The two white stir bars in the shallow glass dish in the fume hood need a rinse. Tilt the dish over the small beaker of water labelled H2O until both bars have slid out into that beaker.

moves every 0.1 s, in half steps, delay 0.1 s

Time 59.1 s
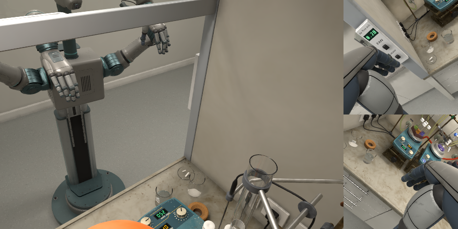C536 R422624446500600501571501429093t515490622i521603619m504605623r487605619l472601598e328617473 L488607515500600500429500571093t515510622i521397619m504395623r487394619l472398598e490620593

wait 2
Li501500500r500508502l500502501
Li502500500m501500500r500536501l501519507
Li502500500m502500500r501558485l504543503
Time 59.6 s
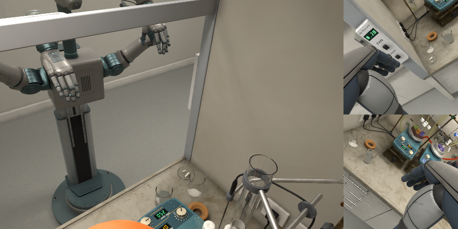C536 R422624446500600501571501429093t515490622i521603619m504605623r487605619l472601598e328617473 L488607515500600500429500571093t515510622i521397619m504395623r487396620l472399599e490620593

Lr503560464l508560482
Lr504538462l509548467
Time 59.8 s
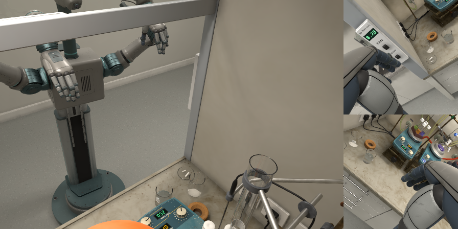C536 R422624446500600501571501429093t515490622i521603619m504605623r487605619l472601598e328617473 L488607515500600500429500571093t515510622i523397619m505395623r487430620l473419605e490620593

Lr503516473l506525471
Lr501502490l503506487
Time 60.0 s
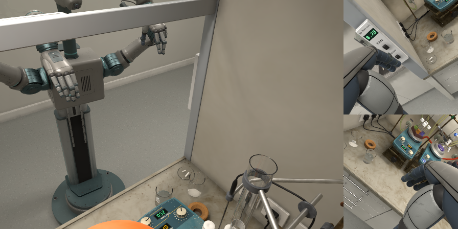C536 R422624446500600501571501429093t515490622i521603619m504605623r487605619l472601598e328617473 L488607515500600500429500571093t515510622i523397619m506395623r490464591l479460588e490620593

Lt500499500i500501500m500501500r500501495l502502494
L502504496t500495500i500504501m500505500r500501496
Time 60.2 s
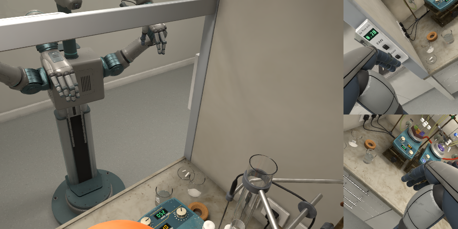C536 R422624446500600501571501429093t515490622i521603619m504605623r487605619l472601598e328617473 L488607515500600500429500571093t515510622i523397619m506395623r491468581l481467574e490620593

L505510487503498500500r500501497
L510524473507492503500t500495500m500505500
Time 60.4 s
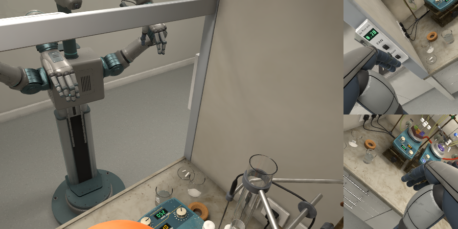C536 R422624446500600501571501429093t515490622i521603619m504605623r487605619l472601598e328617473 L488608514500600500429500571093t515508622i523398619m506397623r491468580l482468572e490620593

L516538457510488503500t500495500i500505502m500505500
L520550445510484503500
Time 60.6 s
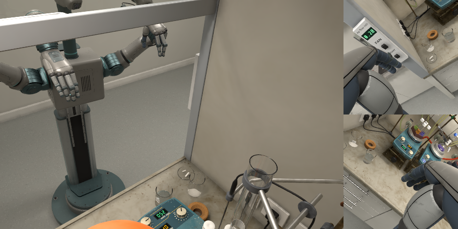C536 R422624446500600501571501429093t515490622i521603619m504605623r487605619l472601598e328617473 L489610512499600502427498569090t515505622i523400620m506400623r491468578l482468571e490619591

L524560437511480505500e507502454
L524564434508478504500e508506448
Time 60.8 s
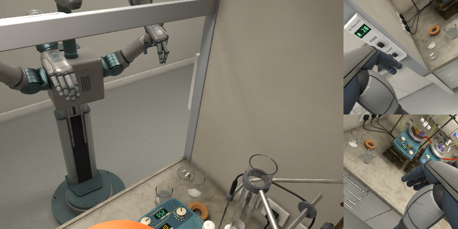C536 R422624446500600501571501429093t515490622i521603619m504605623r487605619l472601598e328617473 L491615506498600506424494564084t515502622i523403621m506403623r491468578l482468571e490619588

L524566434507476503500
L520566435506478501500
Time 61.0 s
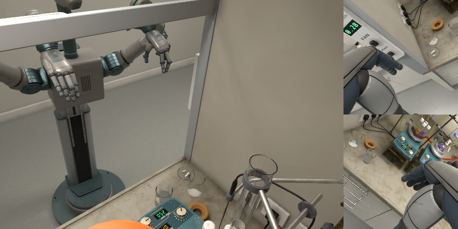C536 R422624446500600501571501429093t515490622i521603619m504605623r487605619l472601598e328617473 L494623499495599509419491557082t515501622i523405622m506404623r491468578l482468571e491620582

L518564436507480495500
L520564435507482495500e496508439
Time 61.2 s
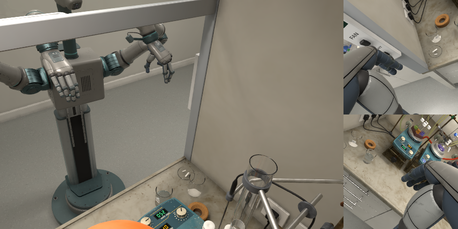C536 R422624446500600501571501429093t515490622i521603619m504605623r487605619l472601598e328617473 L496630491493599511414488550082t515501622i523405622m506404623r491468578l482468571e491620576

L522564433508486497500e497516436
L526566436508488497500e497520436
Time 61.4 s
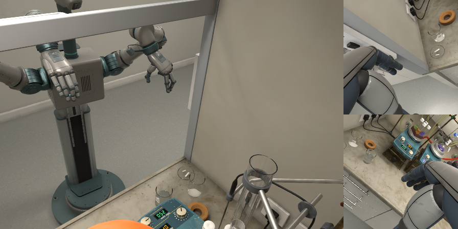C536 R422624446500600501571501429093t515490622i521603619m504605623r487605619l472601598e328617473 L498637484494599514410489543082t515501622i523405622m506404623r491468578l482468571e490620569

L528566439505488497500e497524441
L532568441500488497500e500530444
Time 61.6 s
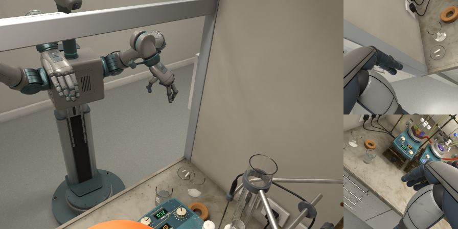C536 R422624446500600501571501429093t515490622i521603619m504605623r487605619l472601598e328617473 L501644477494598517408488538082t515501622i523405622m506404623r491468578l482468571e489622562

L536570443500488497500
L541572447498490497500
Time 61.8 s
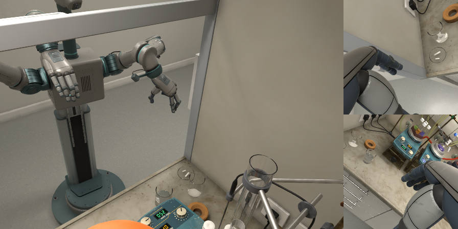C536 R422624446500600501571501429093t515490622i521603619m504605623r487605619l472601598e328617473 L504652470494598518407488534082t515501622i523405622m506404623r491468578l482468571e489626555

L545572449497490495500
L548570454495488496500e499542457
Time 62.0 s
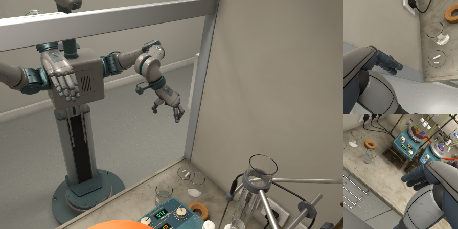C536 R422624446500600501571501429093t515490622i521603619m504605623r487605619l472601598e328617473 L510662463494598518405489529082t515501622i523405622m506404623r491468578l482468571e488631547

L551570454494488495500e497546458
L555572456491488494500
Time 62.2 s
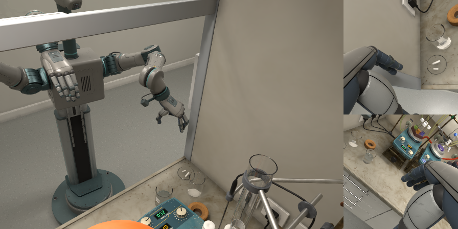C536 R422624446500600501571501429093t515490622i521603619m504605623r487605619l472601598e328617473 L514668459495598517404490525082t515501622i523405622m506404623r491468578l482468571e488634545

L556572458491488494500
L555564464490488492500
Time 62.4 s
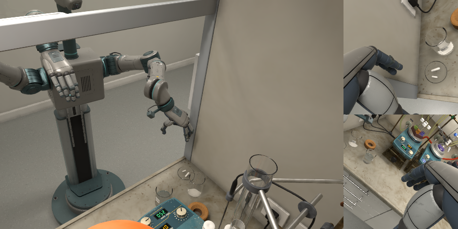C536 R422624446500600501571501429093t515490622i521603619m504605623r487605619l472601598e328617473 L520676454496599514403493521082t515501622i523405622m506404623r491468578l482468571e487638540

L550554470491490491500
L538540478493494493500
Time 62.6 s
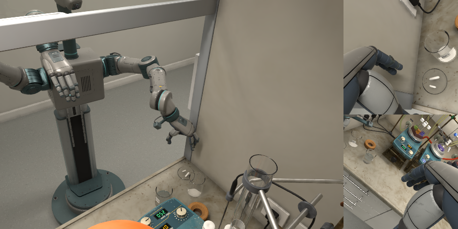C536 R422624446500600501571501429093t515490622i521603619m504605623r487605619l472601598e328617473 L526684450497599511401495516082t515501622i523405622m506404623r491468578l482468571e486643535

L527526486494496495500
L514512492
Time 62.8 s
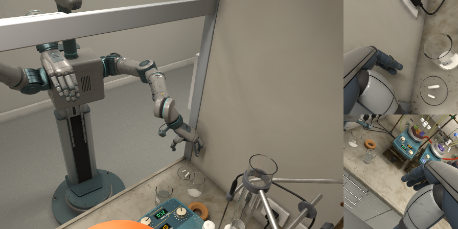C536 R422624446500600501571501429093t515490622i521603619m504605623r487605619l472601598e328617473 L530689447499600509401498514082t515501622i523405622m506404623r491468578l482468571e484646532

hold
L502500499499500498500
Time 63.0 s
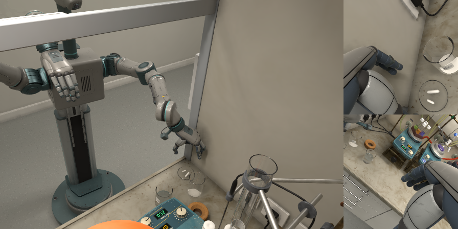C536 R422624446500600501571501429093t515490622i521603619m504605623r487605619l472601598e328617473 L532691446500600507401499513082t515501622i523405622m506404623r491468578l482468571e483647531

hold
hold
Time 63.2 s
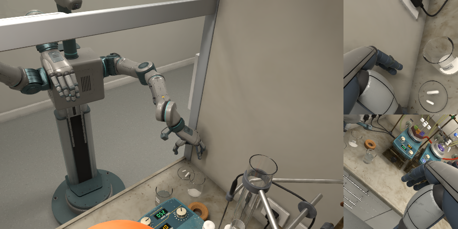C536 R422624446500600501571501429093t515490622i521603619m504605623r487605619l472601598e328617473 L532691446501600507401500513082t515501622i523405622m506404623r491468578l482468571e483648531

L500504500
L500512497
